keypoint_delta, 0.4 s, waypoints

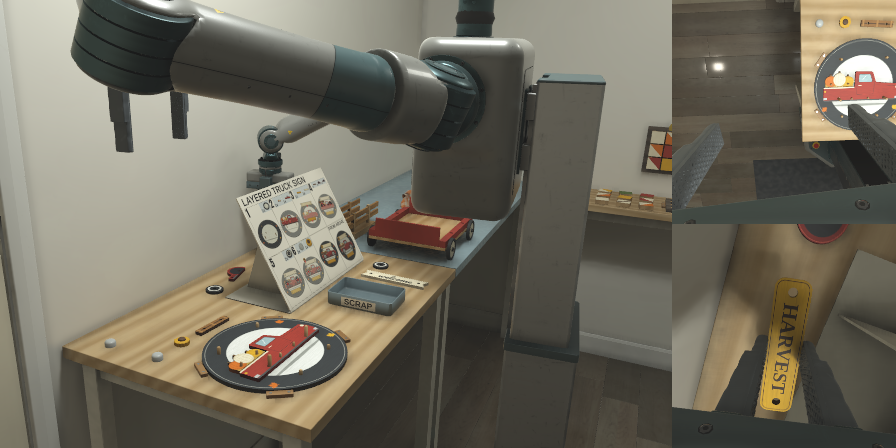R -179 538 1708, -1 100 0, 96 1 -27, 33. L -280 156 954, 0 100 0, 35 0 93, 128. Base. Camera 636, 1 29 96, 100 -2 0

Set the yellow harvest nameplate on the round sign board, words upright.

R500337501532500490471499507 L500500500 B500500500
